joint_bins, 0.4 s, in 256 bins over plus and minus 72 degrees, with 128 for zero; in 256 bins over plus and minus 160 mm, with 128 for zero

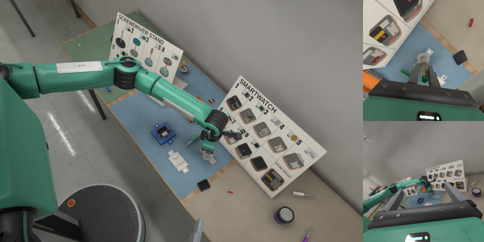R joints 25 41 33 121 -81 89 5, 493 -387 484, 62 76 -21, 67 -65 -37, 110. L joints 74 3 -88 58 -105 83 11, 678 -47 79, 0 0 -100, -71 -70 0, 22. Torso joints 735. Base. Camera 389 -402 1021, 21 48 -85, 92 -40 1

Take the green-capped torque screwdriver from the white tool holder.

128 128 128 128 128 128 128 255 128 128 128 127 128 128 128 52 128 128 128 128
